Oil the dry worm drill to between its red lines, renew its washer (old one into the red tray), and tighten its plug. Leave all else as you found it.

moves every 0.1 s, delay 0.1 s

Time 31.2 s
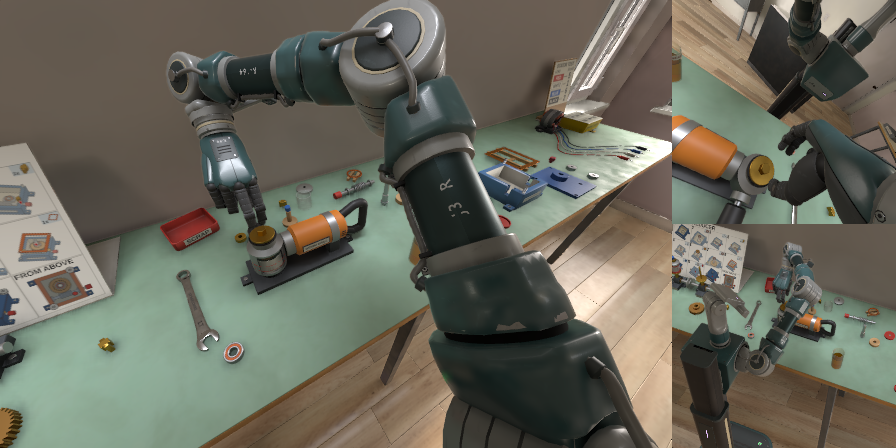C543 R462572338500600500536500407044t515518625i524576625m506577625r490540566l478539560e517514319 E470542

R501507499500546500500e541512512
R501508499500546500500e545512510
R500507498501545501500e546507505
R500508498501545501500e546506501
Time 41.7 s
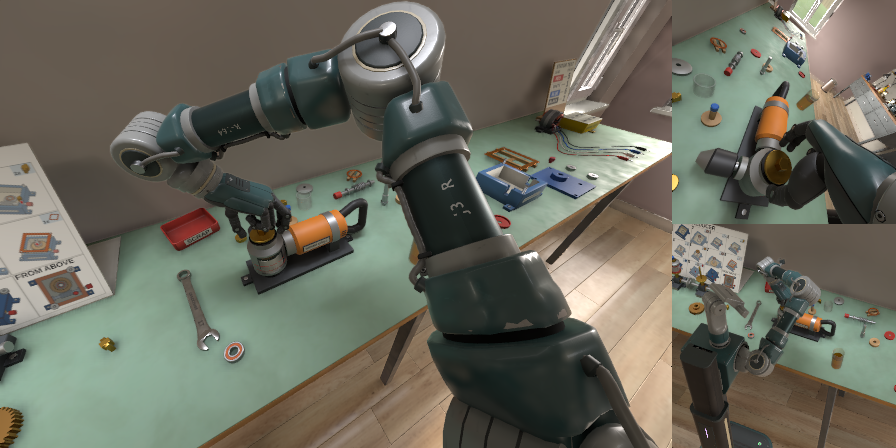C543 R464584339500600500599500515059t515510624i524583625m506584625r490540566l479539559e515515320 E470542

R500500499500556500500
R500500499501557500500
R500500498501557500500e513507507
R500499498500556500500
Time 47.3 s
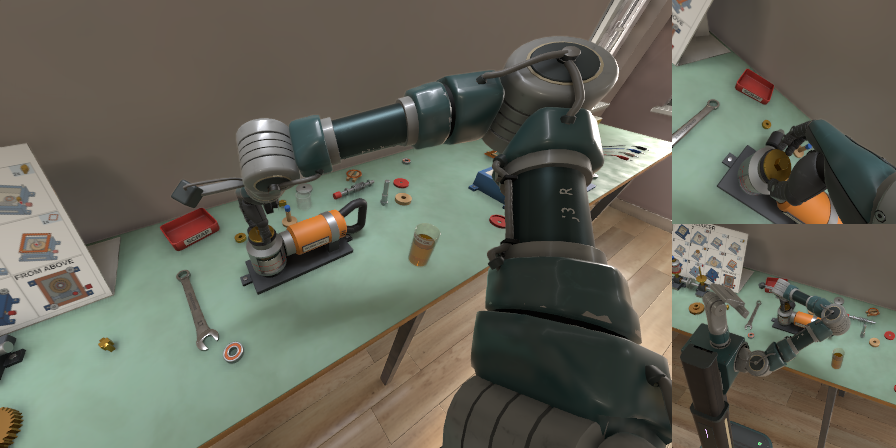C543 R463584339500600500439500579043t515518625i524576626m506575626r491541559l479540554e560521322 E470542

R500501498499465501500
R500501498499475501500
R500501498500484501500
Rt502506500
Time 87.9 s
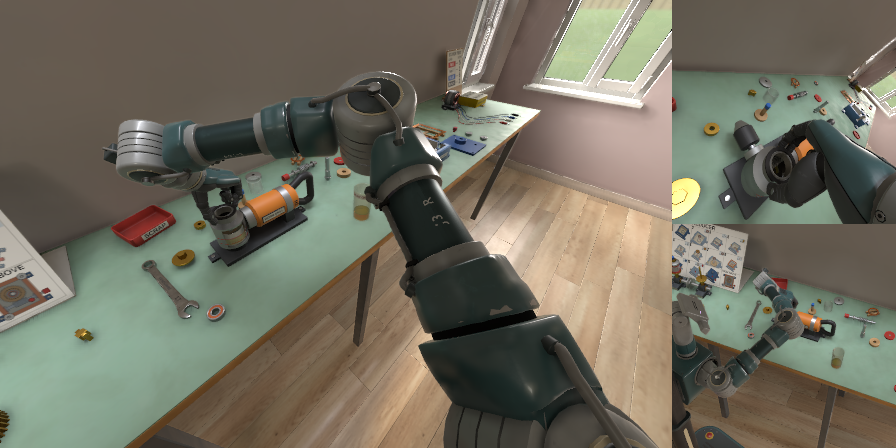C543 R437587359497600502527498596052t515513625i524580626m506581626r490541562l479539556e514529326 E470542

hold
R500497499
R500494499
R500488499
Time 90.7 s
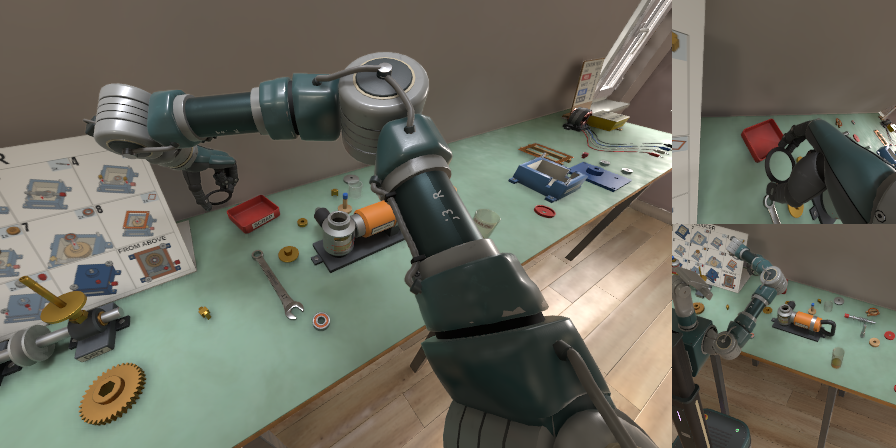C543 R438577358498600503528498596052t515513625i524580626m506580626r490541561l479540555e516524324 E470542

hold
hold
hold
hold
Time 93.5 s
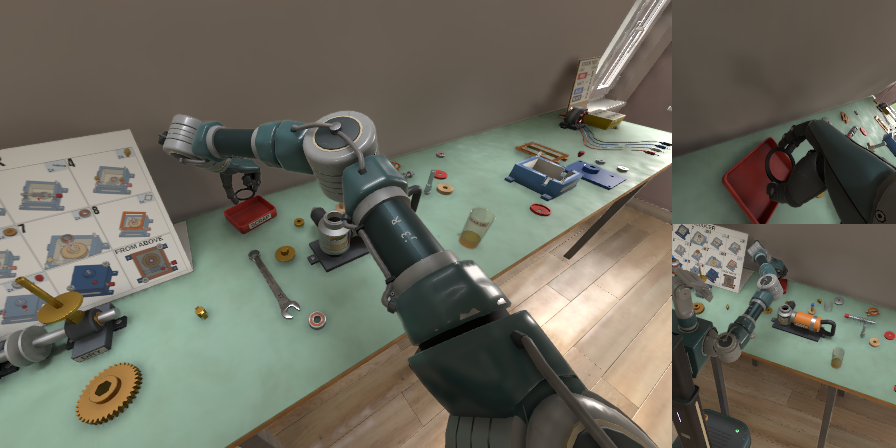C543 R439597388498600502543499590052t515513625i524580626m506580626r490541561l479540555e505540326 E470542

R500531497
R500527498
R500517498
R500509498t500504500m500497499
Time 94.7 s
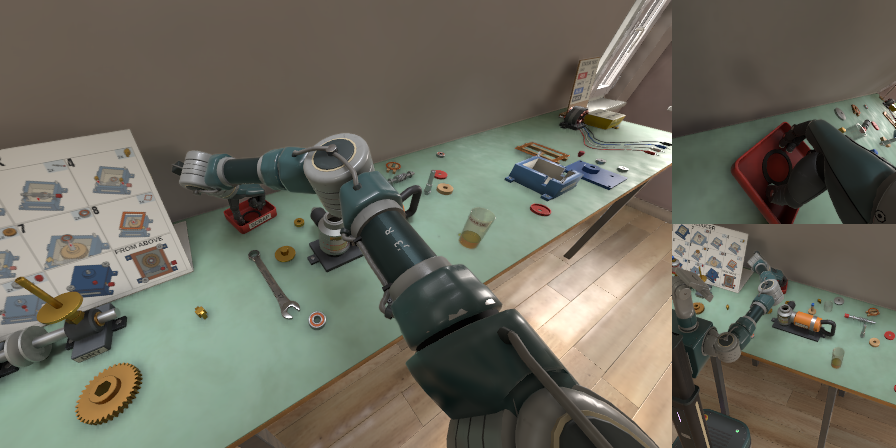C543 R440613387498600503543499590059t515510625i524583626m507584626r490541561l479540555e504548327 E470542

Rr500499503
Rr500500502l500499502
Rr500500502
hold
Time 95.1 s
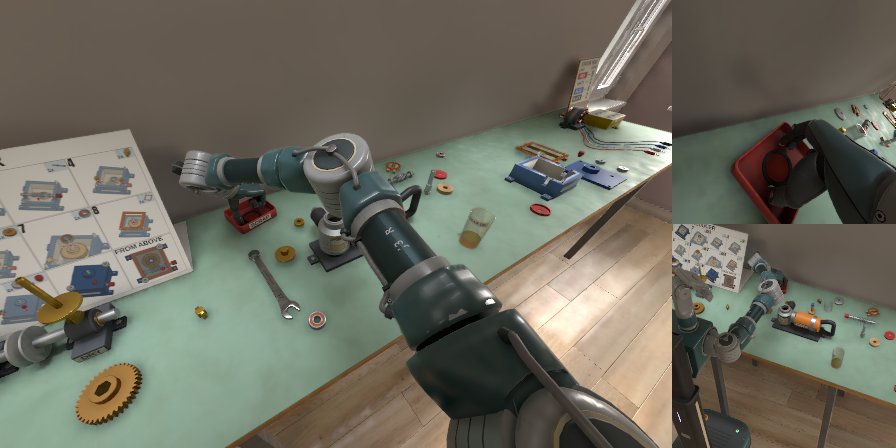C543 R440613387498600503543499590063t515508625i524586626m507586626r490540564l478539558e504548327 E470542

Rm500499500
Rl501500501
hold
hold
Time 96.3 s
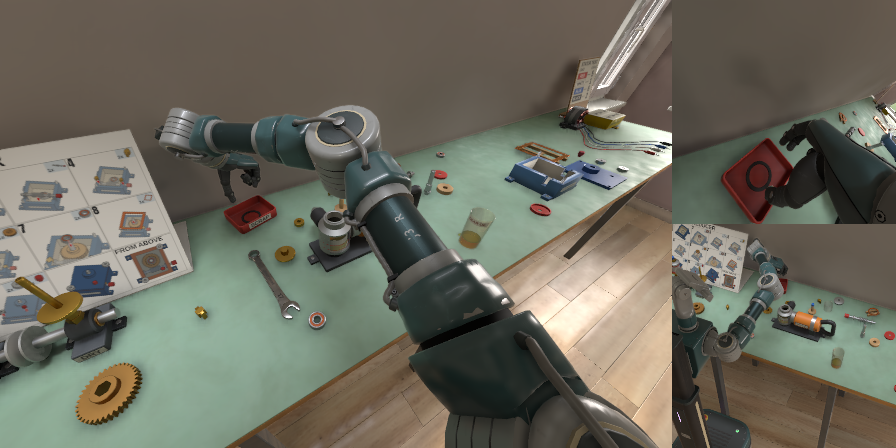C543 R440590387497600502543499590063t515508625i524586626m507586626r490540566l479539560e505537326 E470542

R500475498
R499484499501500500500
R499492499
hold
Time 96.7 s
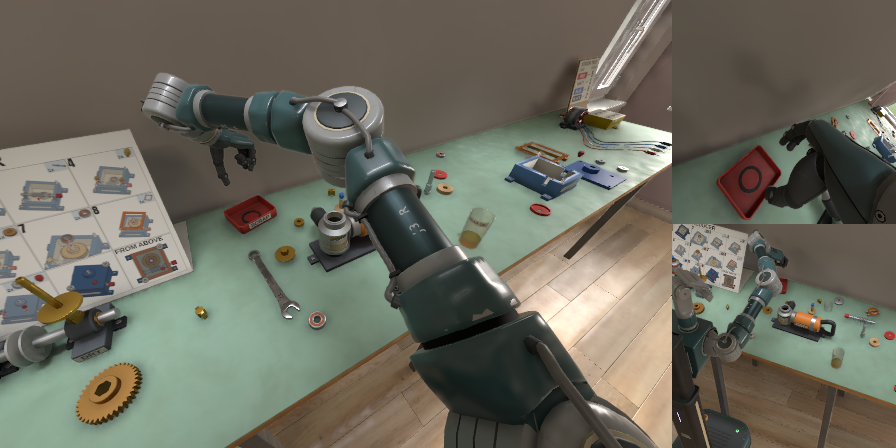C543 R440579387497600503543499590063t515508625i524586626m507586626r490540566l479539560e505532324 E470542

hold
hold
hold
hold
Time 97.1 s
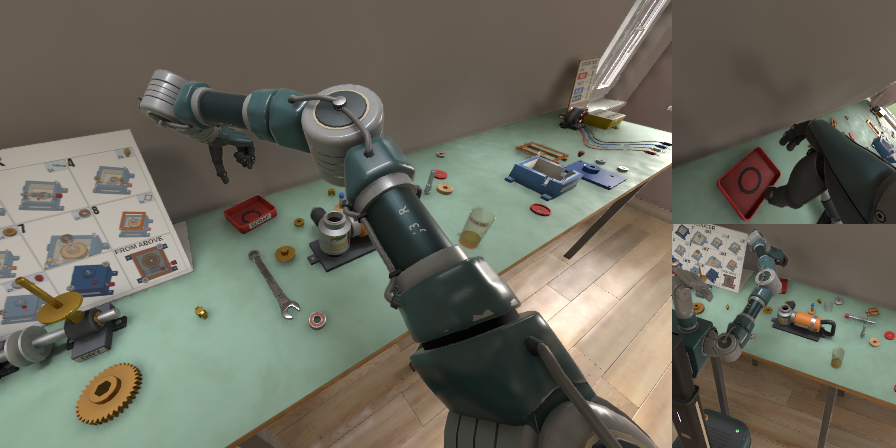C543 R439578387497600503543498590063t515508625i524586626m507586626r490540566l479539560e505532324 E470542

R501500498
hold
R500500499
hold
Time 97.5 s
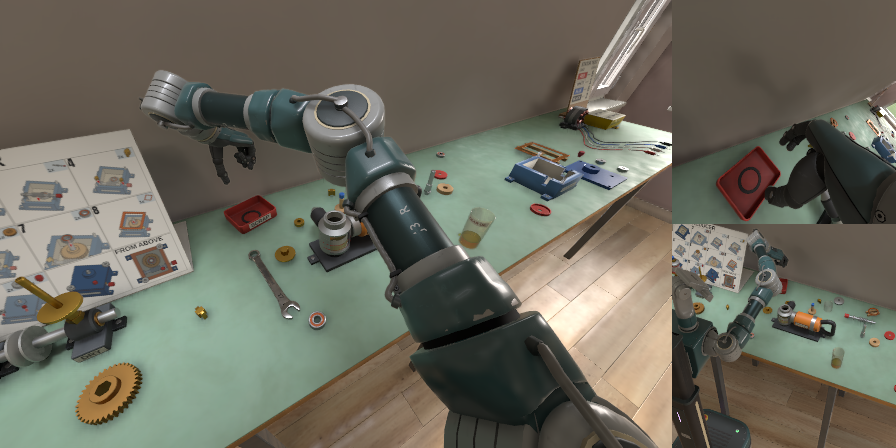C543 R440578387497600503543498590063t515508625i524586626m507586626r490540566l479539560e505532324 E470542

hold
hold
B499498501
B498494503
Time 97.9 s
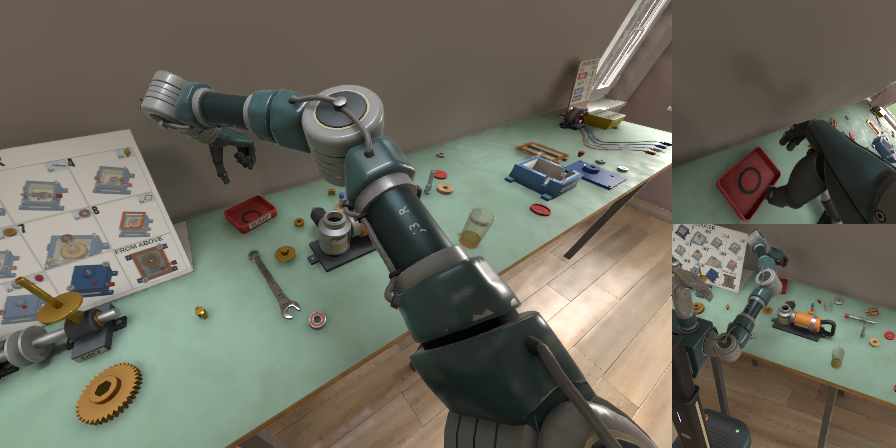C543 R440579387497600503543498590063t515508625i524586626m507586626r490540566l479539560e505532324 E470542

R501499498 B496488506
B494483509
B492479512
B491475514
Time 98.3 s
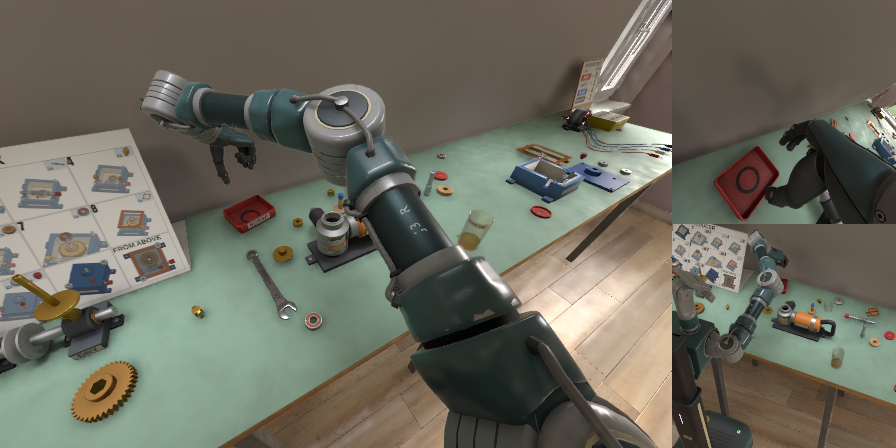C543 R440579387498600503543498590063t515508625i524586626m507586626r490540566l479539560e506532324 E470542

B489470516
B488466519
B487462521
B486459523
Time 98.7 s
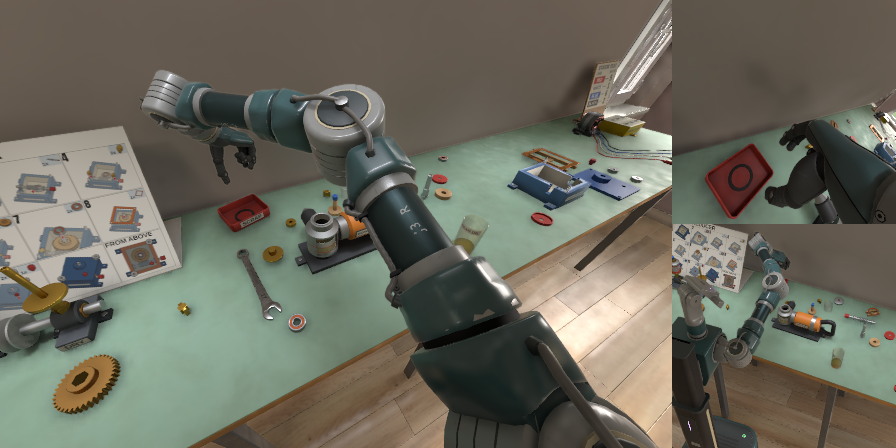C543 R440578387497600503543498590063t515508625i524586626m507586626r490540566l479539560e506532324 E470542

B485455524
B484452527
B482448528
B481446530
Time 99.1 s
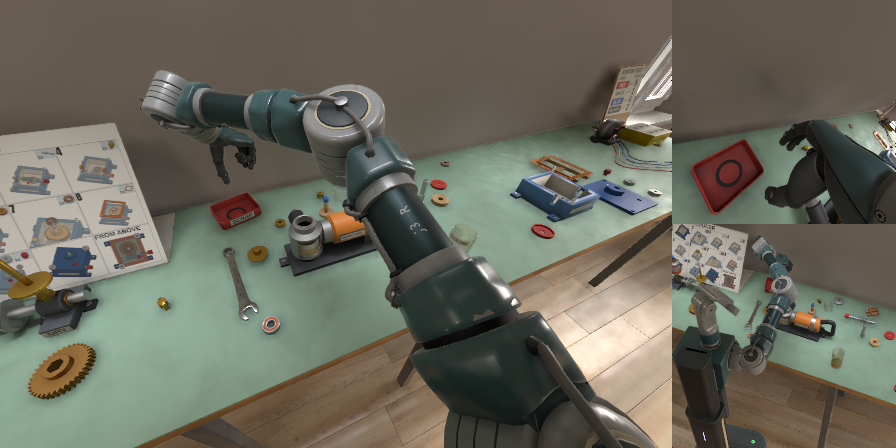C543 R440578387497600503543498590063t515508625i524586626m507586626r490540566l479539560e505532324 E470542

B481443531
B481441532
B480439533
B479438534
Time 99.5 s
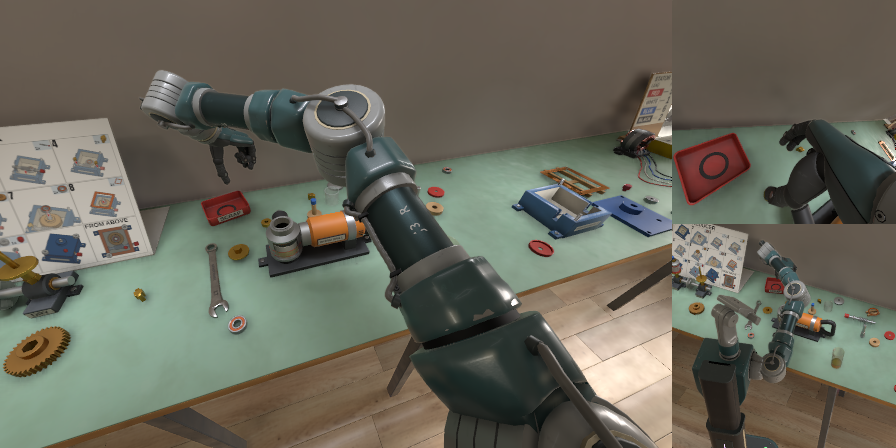C543 R440578387497600503543498590063t515508625i524586626m507586626r490540566l479539560e505532324 E470542

B479437535
B479436535
B479436535
B479436535
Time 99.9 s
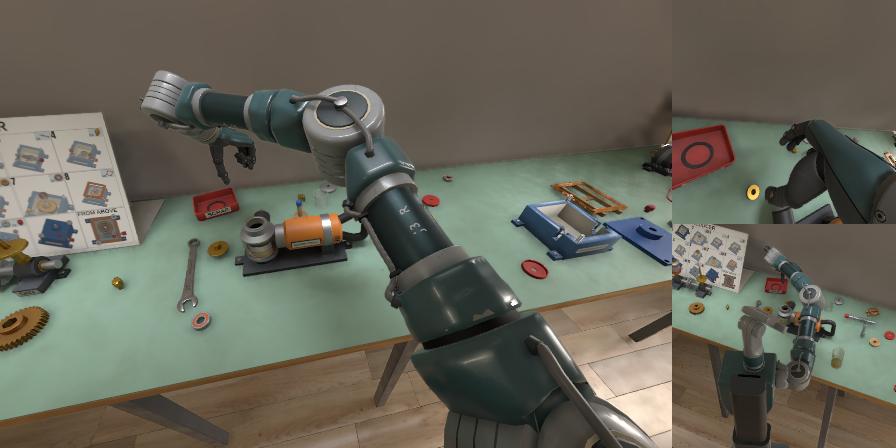C543 R440578387497600503543498590063t515508625i524586626m507586626r490540566l479539560e505532324 E470542

B479436535
B479437535
B479438535
B479439534
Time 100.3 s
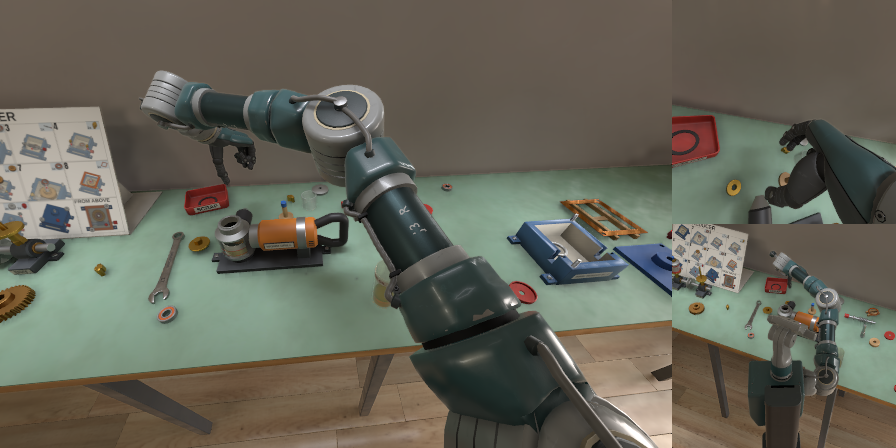C543 R440578387497600503543498590063t515508625i524586626m507586626r490540566l479539560e505532324 E470542

B480441532
B481443531
B482446530
B482448529
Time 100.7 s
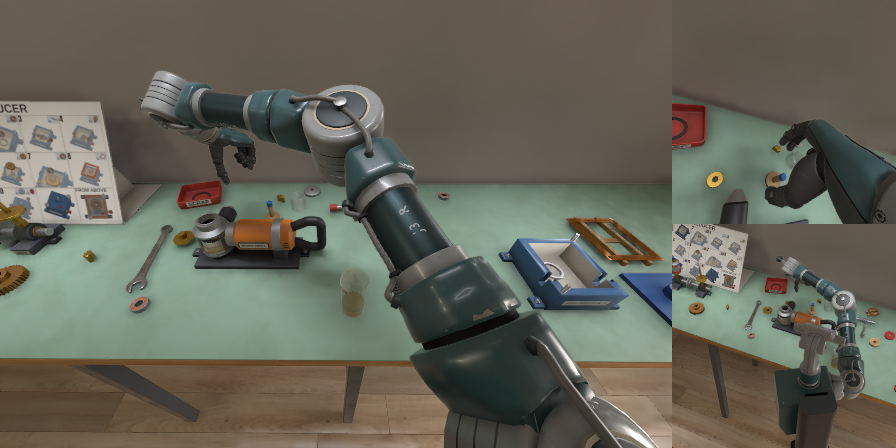C543 R440578387497600503543498590063t515508625i524586626m507586626r490540566l479539560e505532324 E470542

B483451527
B484454525
B486458523
B487462521
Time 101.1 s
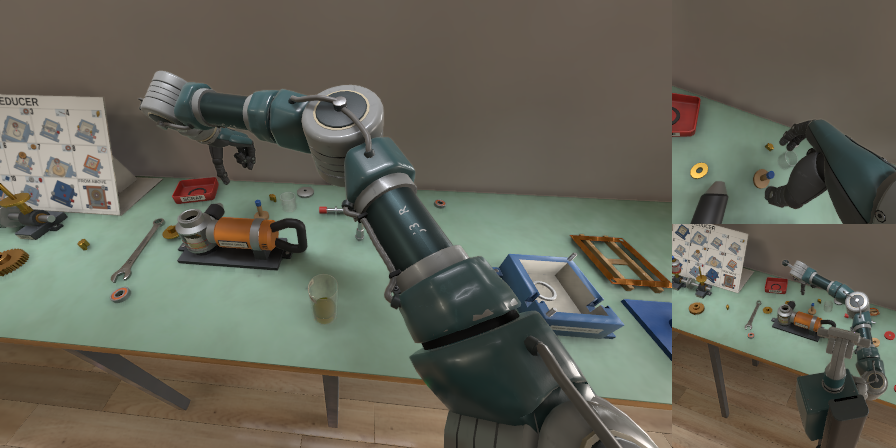C543 R439578387497600503543498590063t515508625i524586626m507586626r490540566l479539560e504532324 E470542

B488466519
B489470517
B491474514
B493479512
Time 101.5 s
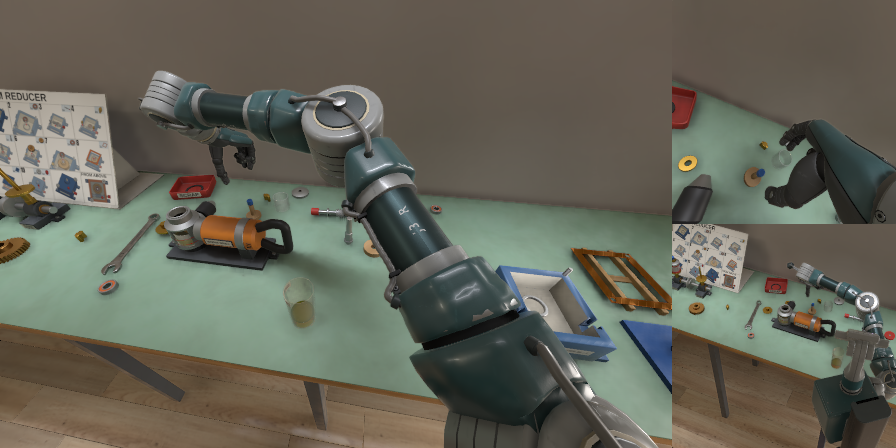C543 R439579387497600503543498590063t515508625i524586626m507586626r490540566l479539560e504532324 E470542

B494484509
B496488507
B497493504
hold
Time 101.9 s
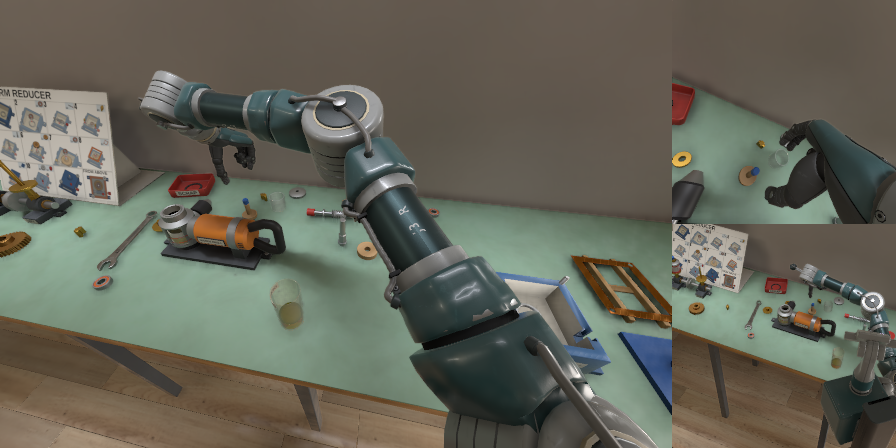C543 R439579387497600503543498590063t515508625i524586626m507586626r490540566l479539560e504532324 E470542

hold
hold
hold
hold
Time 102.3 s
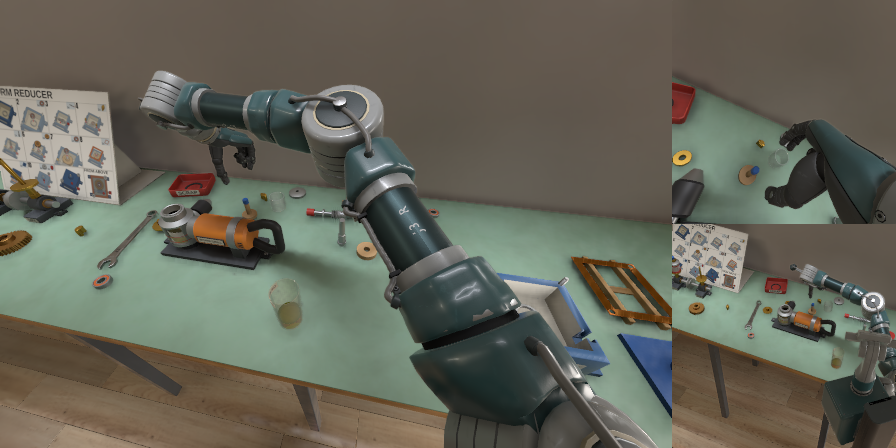C543 R440579387498600503543498590063t515508625i524586626m507586626r490540566l479539560e505532324 E470542

R508501500500497500500t500497500i500503500m500504500
R517503503500494500500
R532505507500490500500
R542506510500486500500
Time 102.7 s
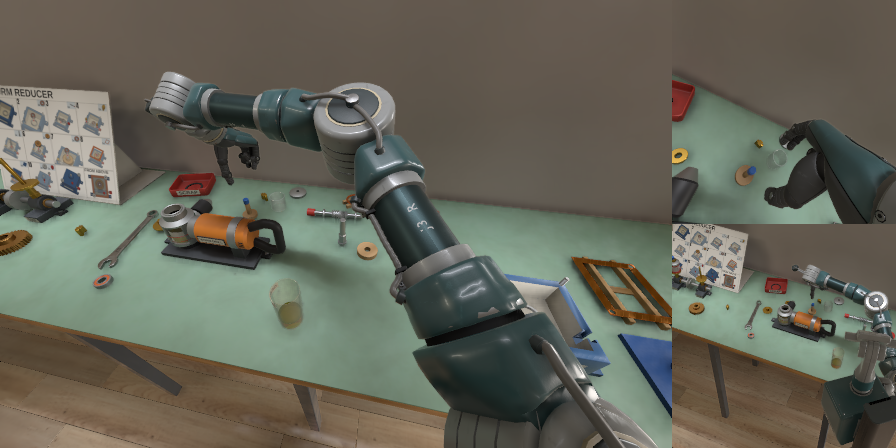C543 R443579388498600503539498592067t515506625i524588626m507588626r490540566l479539560e510531326 E470542

R548507512500484500500
R549507512500483500500
R548508511500483500500
R548508511500483500500
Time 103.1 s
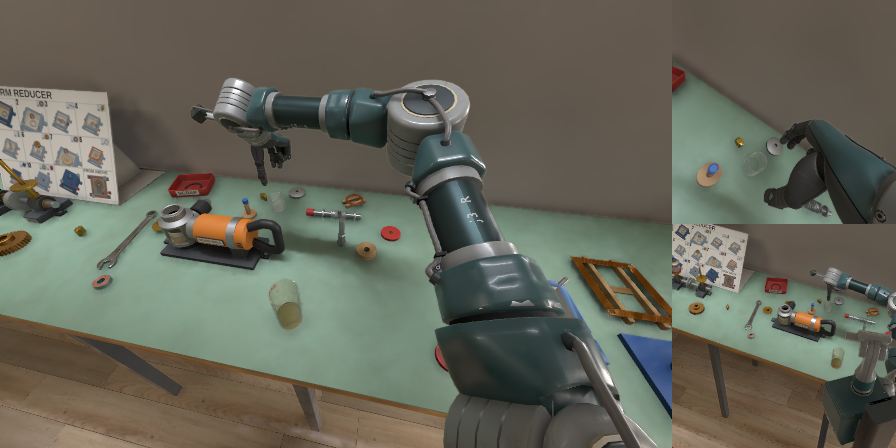C543 R462582393497600503518498598069t515505625i524589626m507589626r490540566l479539560e534532330 E470542

R549508512499484500500
R549508513499484500500
R549508512500484500500
R549508512500483500500
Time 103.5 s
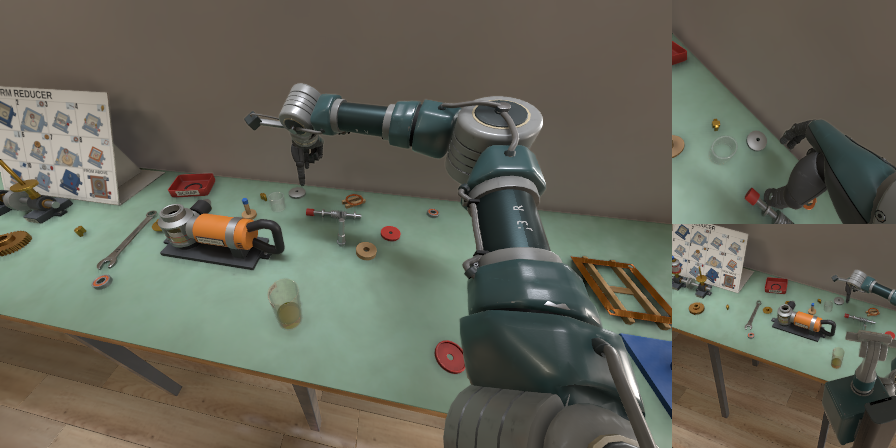C543 R483586398497600501494499600069t515505625i524589626m507589626r490540566l479539560e557537328 E470542

R549508512500483500500
R548509513500484500500
R545512512500485500500
R541518510500486500500e521511490
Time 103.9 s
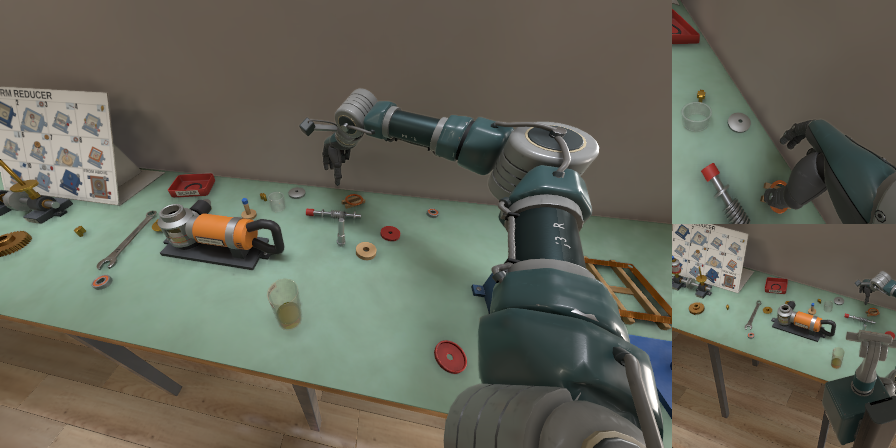C543 R503590404496600500470499595069t515505625i524589626m507589626r490540566l479539560e573543323 E470542

R530526507500489500500
R518532503501493500500
R507529500
R502520499
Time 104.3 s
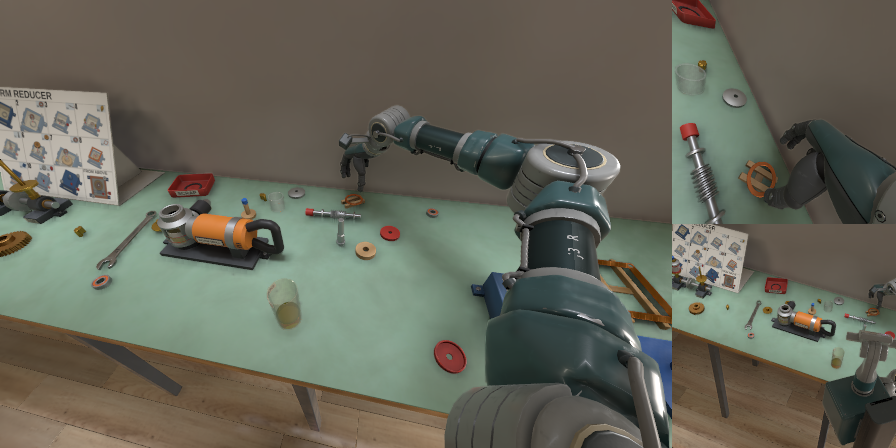C543 R516601407496600500455499589069t515505625i524589626m507589626r490540566l479539560e579548320 E470542

R499509498500500500500
hold
R499499498
hold
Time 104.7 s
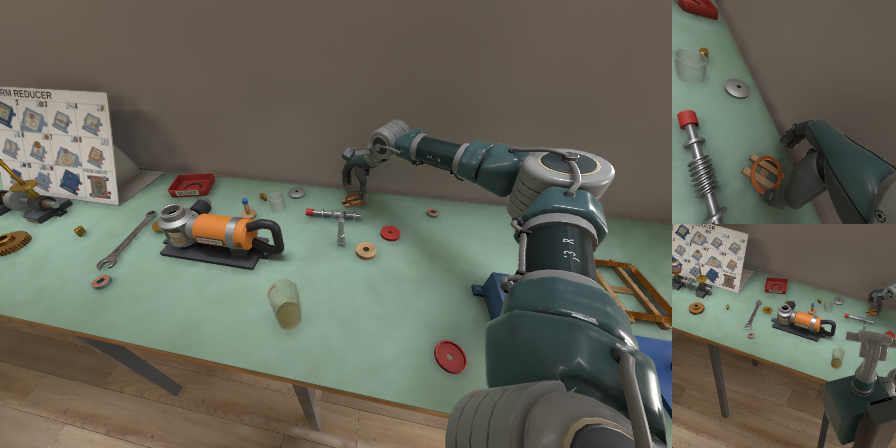C543 R517606407496600500455498589069t515505625i524589626m507589626r490540566l479539560e580550320 E470542

hold
hold
hold
hold
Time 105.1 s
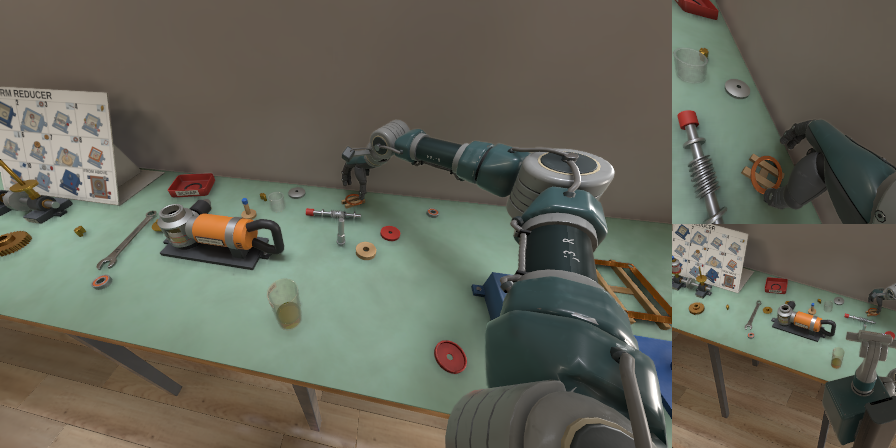C543 R517606407496600500455498589069t515505625i524589626m507589626r490540566l479539560e580550320 E470542

hold
R499499499
hold
R499499498
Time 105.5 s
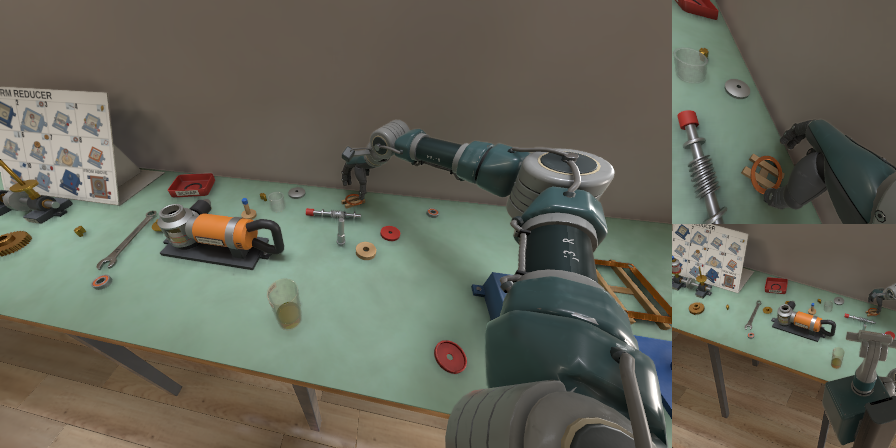C543 R517606408496600500455498589069t515505625i524589626m507589626r490540566l479539560e580550320 E470542

hold
hold
R500503494t500499500
R500508490t500504500i499499500m500498499r500500499l500500499
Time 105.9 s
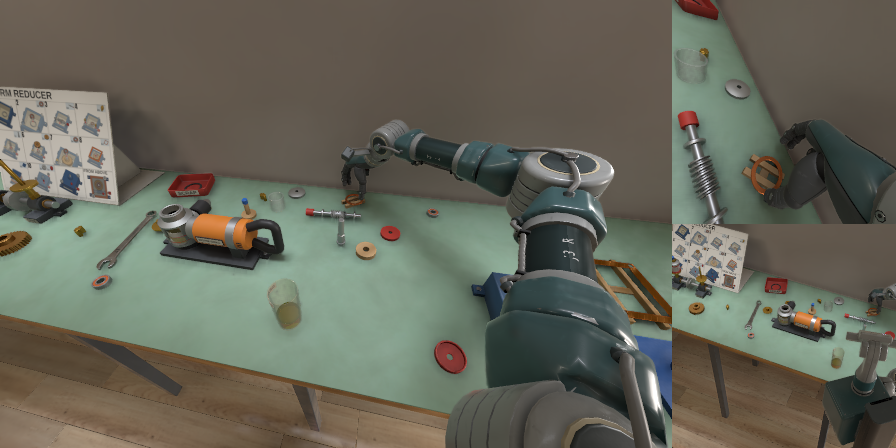C543 R517606407496600500455498589069t515505625i524589626m507589626r490540566l479539560e580550320 E470542

R501513490t500501500r499500500l500501500
R500514493t500502500
R500511496t500503500i500498500m500498500r500500498l500500498
R500506498t500500499i501500500m500499501r500500501l500499500
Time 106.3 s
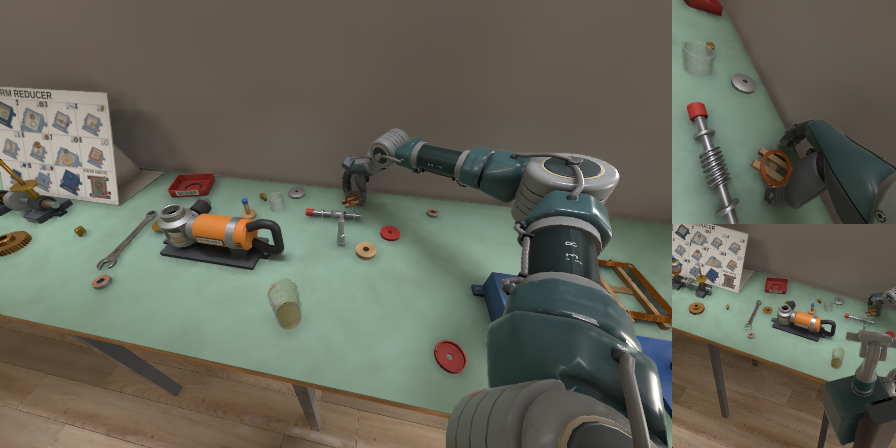C543 R517611405496600500455498589066t515507625i523588626m507588625r490540566l479539559e582551319 E470542

R500502498t500503500i500499500m500498500r500500499l500500499
Rt500498500m500501500r500500502l500500501
Rr500500501
R499499499t500502500i500498500m500497500
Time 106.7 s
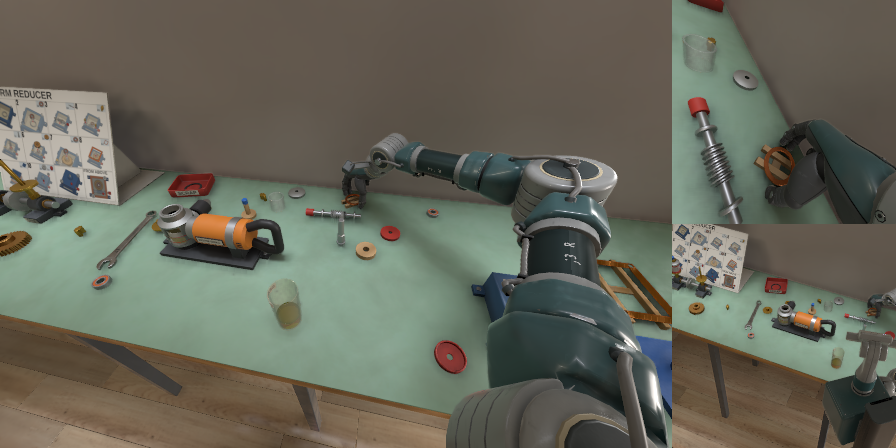C543 R517613404496600500455498589063t515509624i524587626m506586625r490540565l478539559e582552319 E470542

Rt500504500i500496500m500495500
hold
Rt500504500i500496500m500495500
Rt500504500i500496500
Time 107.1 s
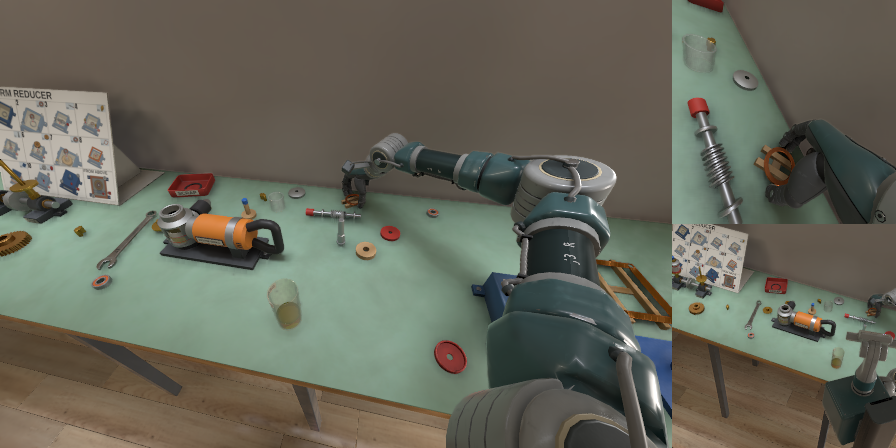C543 R517613404496600500455499589058t515510625i523584626m506583625r490540566l478539559e582552319 E470542

Rt500502500i500499500m500499500
Rt500503500i500499500m500499500r500501498l501500498
R500500498t500504500i500499500m500498500r500500497
Rm500497500l501500497
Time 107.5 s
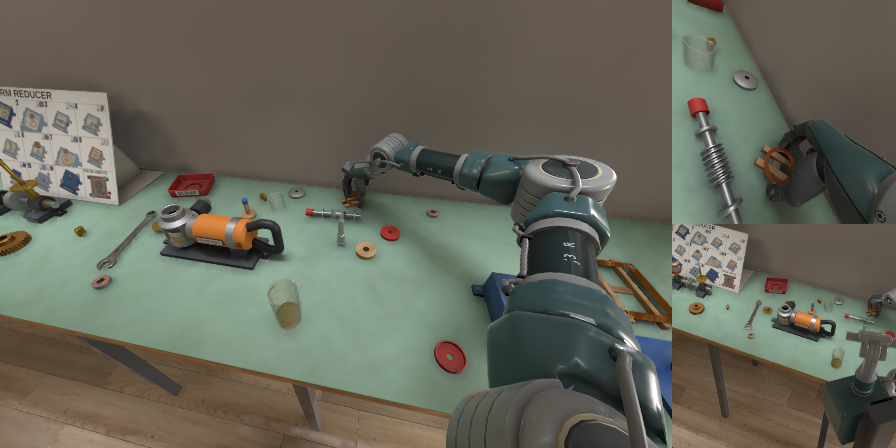C543 R517613404496600500455498589054t515512625i523581626m506581625r490540566l479539559e582552319 E470542

Ri500498500r500500497
Rm500496499l500501498
Rt500504499r500501498
hold
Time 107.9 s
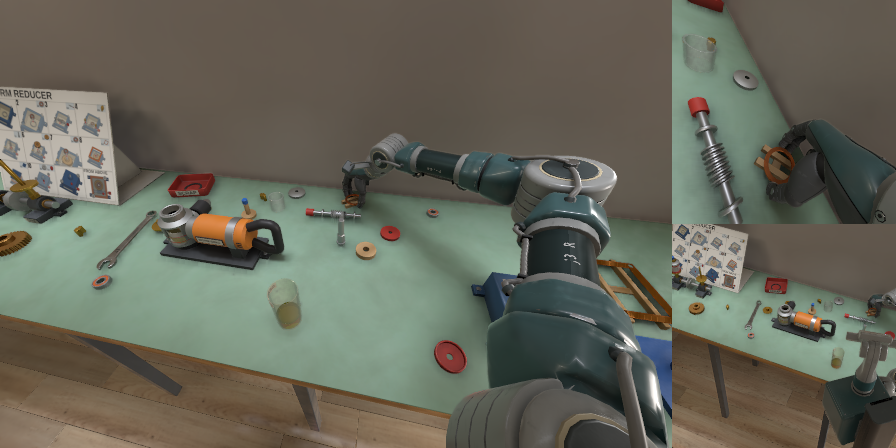C543 R517613404496600500455498589053t515513625i523581626m506580625r490540562l479539556e582552319 E470542

R499499499
R499495499
R499490498
R500480498
